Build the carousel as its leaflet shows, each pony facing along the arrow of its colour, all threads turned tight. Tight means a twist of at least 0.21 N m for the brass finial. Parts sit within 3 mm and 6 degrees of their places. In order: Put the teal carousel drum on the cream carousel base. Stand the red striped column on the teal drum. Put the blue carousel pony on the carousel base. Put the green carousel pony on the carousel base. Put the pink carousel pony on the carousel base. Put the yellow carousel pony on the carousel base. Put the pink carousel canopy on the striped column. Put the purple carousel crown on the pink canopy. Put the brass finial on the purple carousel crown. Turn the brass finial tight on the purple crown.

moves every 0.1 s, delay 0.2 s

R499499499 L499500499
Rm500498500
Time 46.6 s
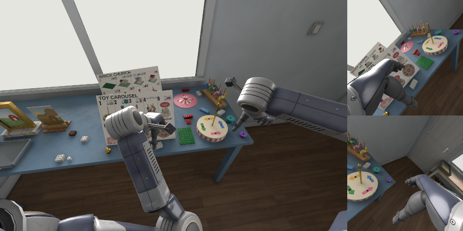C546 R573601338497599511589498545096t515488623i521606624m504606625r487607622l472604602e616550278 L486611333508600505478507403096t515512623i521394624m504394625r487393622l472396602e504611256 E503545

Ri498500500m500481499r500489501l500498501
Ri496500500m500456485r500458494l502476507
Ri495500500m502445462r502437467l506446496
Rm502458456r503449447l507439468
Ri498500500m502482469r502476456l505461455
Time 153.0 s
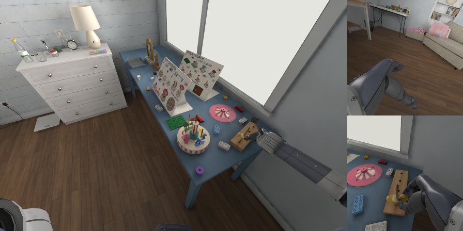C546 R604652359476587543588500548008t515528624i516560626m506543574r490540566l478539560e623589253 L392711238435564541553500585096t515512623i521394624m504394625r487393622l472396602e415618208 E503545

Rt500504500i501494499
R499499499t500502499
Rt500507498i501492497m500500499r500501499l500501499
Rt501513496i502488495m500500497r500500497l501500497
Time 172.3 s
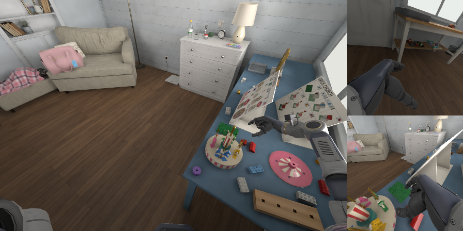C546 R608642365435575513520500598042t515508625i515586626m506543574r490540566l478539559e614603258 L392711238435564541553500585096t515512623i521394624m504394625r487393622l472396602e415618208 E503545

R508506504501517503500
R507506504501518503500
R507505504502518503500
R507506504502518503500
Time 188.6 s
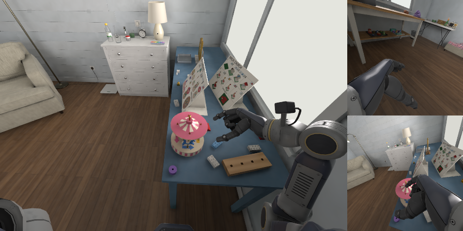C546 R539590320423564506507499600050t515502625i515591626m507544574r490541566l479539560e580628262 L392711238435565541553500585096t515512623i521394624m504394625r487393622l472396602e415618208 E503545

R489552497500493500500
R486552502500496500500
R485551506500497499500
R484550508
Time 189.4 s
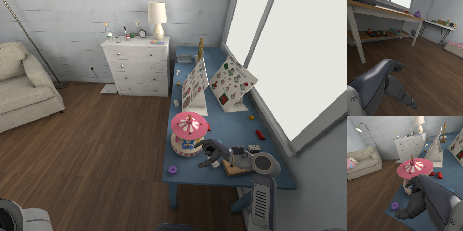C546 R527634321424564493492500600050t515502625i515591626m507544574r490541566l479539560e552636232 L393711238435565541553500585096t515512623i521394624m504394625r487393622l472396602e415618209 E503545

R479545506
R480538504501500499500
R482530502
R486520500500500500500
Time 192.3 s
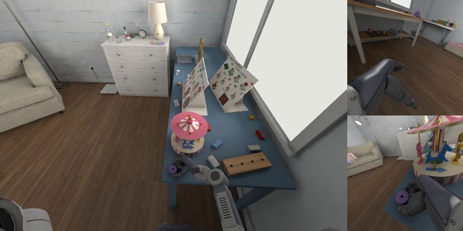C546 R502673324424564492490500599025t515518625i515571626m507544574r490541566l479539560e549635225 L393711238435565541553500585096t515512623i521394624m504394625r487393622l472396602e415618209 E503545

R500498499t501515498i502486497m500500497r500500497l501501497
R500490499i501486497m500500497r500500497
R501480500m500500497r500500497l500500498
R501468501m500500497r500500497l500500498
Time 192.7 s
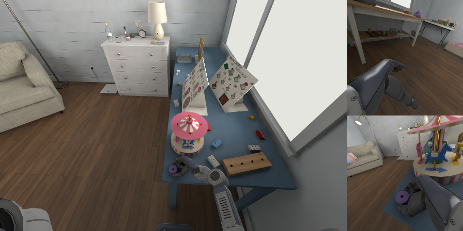C546 R502673324424564492490500599023t515519624i516570625m507544570r490541562l479540556e548635225 L393711238435565541553500585096t515512623i521394624m504394625r487393622l472396602e415618209 E503545

R501459501500501500500
R501452502500502500500m500500497r500501497l500501498
R501448503500503500500
R502447505500503500500m500500497l500501498
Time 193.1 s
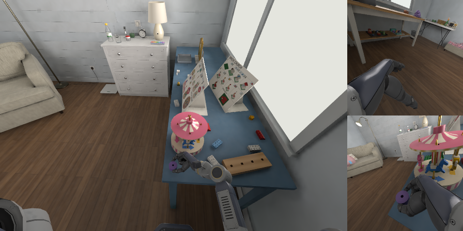C546 R502658324424565494491500600023t515519624i515570625m507544567r491540559l479540553e549635225 L393711238435565541553500585096t515512623i521394624m504394625r487393622l472396602e415618209 E503545

R502447506500504501500m500501498r499501499
R503447507500505501500
R505448509500506500500
R509451513500510500500r500501499l500501499
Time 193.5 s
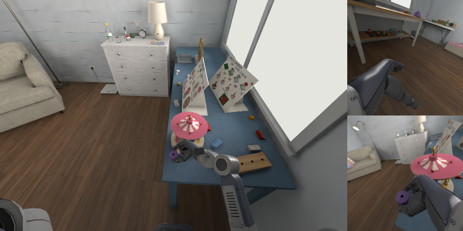C546 R503635327424564498497500600023t515519624i515570625m507544563r490542557l478541551e556636234 L393711238435565541553500585096t515512623i521394624m504394625r487393622l472396602e415618209 E503545

R513455516500514501500e526495539
R517465518500516501500e521494533
R520477521500518501500e512494525
R519485523500518501500e506494520
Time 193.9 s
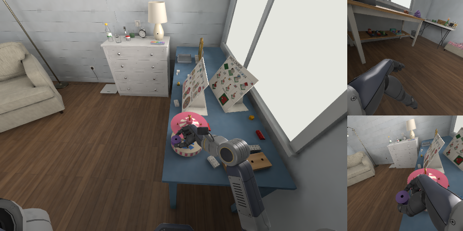C546 R506616333424565509511499599023t515519624i515570625m507545563r490543556l478542551e564635247 L393711238435565541553500585096t515512623i521394624m504394625r487393622l472396602e415618208 E503545

R518489524500518500500
R517492527500518500500
R516493531500519500500
R514494534500519500500
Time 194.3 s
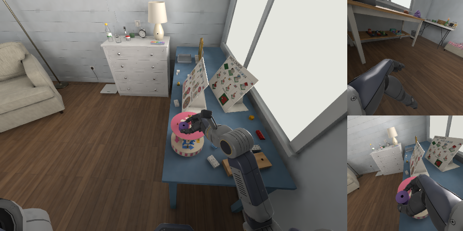C546 R515609344429565528537500593023t515519624i515570625m507545563r490543556l478542551e569633257 L393711238435565541553500585096t515512623i521394624m504394625r487393622l472396602e415618209 E503545

R511496535500517500500
R509503531500515500500
R508510524501512500500
R504513514501507500500
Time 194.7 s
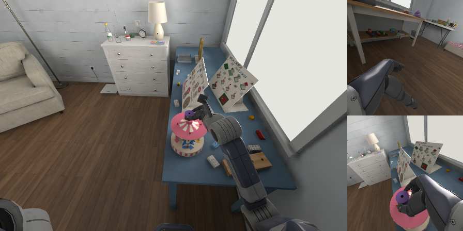C546 R521606361441565548563500578023t515519624i515570625m507545563r490543556l478542551e569628270 L393711238435565541553500585096t515512623i521394624m504394625r487393622l472396602e415618208 E503545

R502512504500503500500
R501507500e502501497
hold
hold
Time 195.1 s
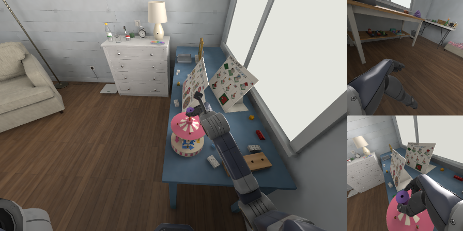C546 R523611367445564553570500572023t515519624i515570625m507545563r490543556l478542551e568628270 L393711238435565541553500585096t515512623i521394624m504394625r487393622l472396602e415618208 E503545

hold
R500501499
R501502499t500514497
R501505498
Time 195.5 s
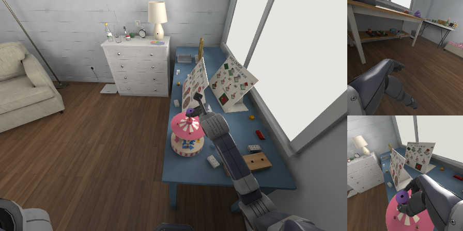C546 R523612367445565553570500572023t515519624i515570625m507545563r490543556l478542551e568628269 L393711238435565541553500585096t515512623i521394624m504394625r487393622l472396602e415618208 E503545

R501509498
R500515499
R501519499
R501517499
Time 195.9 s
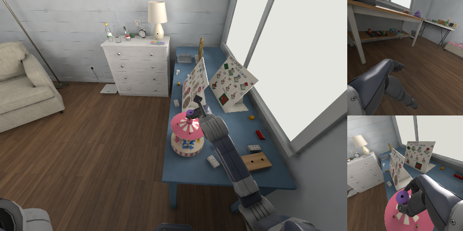C546 R523615367445565553570500572023t514519624i515570625m507545563r490543556l478542551e568629268 L393711238435565541553500585096t515512623i521394624m504394625r487393622l472396602e415618208 E503545

R500513498
R500507498
R501502499
hold
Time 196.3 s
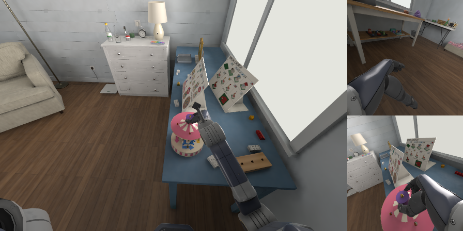C546 R523622367445565553570500572023t514519624i515571625m507545563r490543556l478542551e567631263 L393711238435565541553500585096t515512623i521394624m504394625r487393622l472396602e415618208 E503545

hold
Rt501510499i502489498
Rt500503500i500496500
Rt500499500i500501500
Rt500498500i500502500
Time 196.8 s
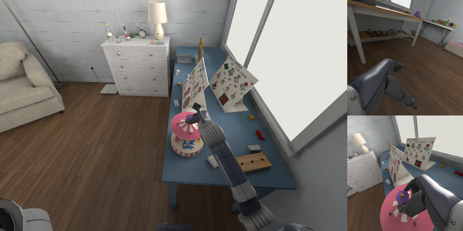C546 R523623367445565553570500572024t514519624i515571626m507545563r490543556l478542551e567632262 L393711238435565541553500585096t515512623i521394624m504394625r487393622l472396602e415618208 E503545

Rt500497500i500503500
Rt500496500i500504500
Rt500490500i500512500m500499505r500500503l500498503
Rt501493500m500500506r500499504l500499503
Rm500500506r500498507l501498506
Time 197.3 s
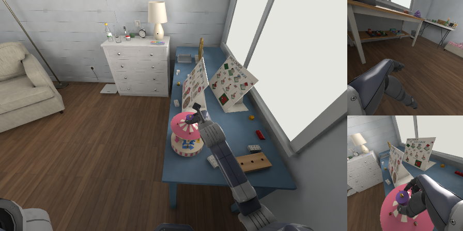C546 R523623367445565553570500572033t514513624i515577626m507544564r490543556l478542551e567632262 L393711238435565541553500585096t515512623i521394624m504394625r487393622l472396602e415618208 E503545

Rm500500506r500499504l501499503
R501498498m500499505r500501504l501498504
R505492494r500500502
R511486489r500500502l500499502
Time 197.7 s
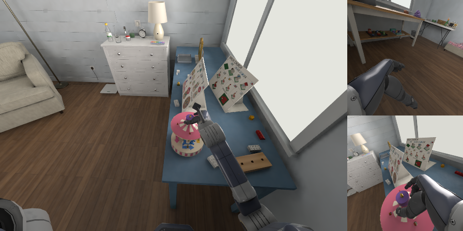C546 R523622367445565553570500572041t515508624i515585626m507544572r490541563l479539556e567632262 L393711238435565541553500585096t515512623i521394624m504394625r487393622l472396602e415618208 E503545

R516479483l500500502
R519473479500498500500r500499501
R519474475498493499500r500499501
R516479472497488497500r500499501e513498498
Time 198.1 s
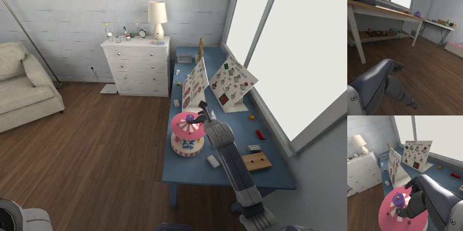C546 R528615362445564553569500572041t515508624i515585626m507543574r490541564l479539559e567632261 L393711238435565541553500585096t515512623i521394624m504394625r487393622l472396602e415618208 E503545

R510485474497485495500e513497499
R506491477497483495500r500500501e511497500
R504494478497482495500
R503495478497483495500
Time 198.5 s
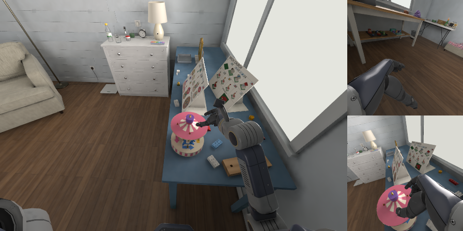C546 R534608350440569540555500583041t515508624i515585626m507543574r490540566l479539559e571632259 L392711238435565541553500585096t515512623i521394624m504394625r487393622l472396602e415618209 E503545

R503495479497483494500
R503495480498484494500
R503495482499486496500
R502496485499489497500
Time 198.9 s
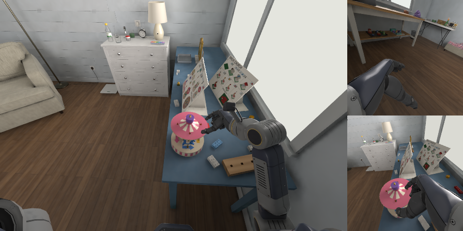C546 R535606339439576519529500596041t515508624i515585626m507543574r490540566l479539560e577630260 L393711238435565541553500585096t515512623i521394624m504394625r487393622l472396602e415618208 E503545

R501497490499492497500
R501498493499495498500
R501499496500497499500
R500500498500499500500
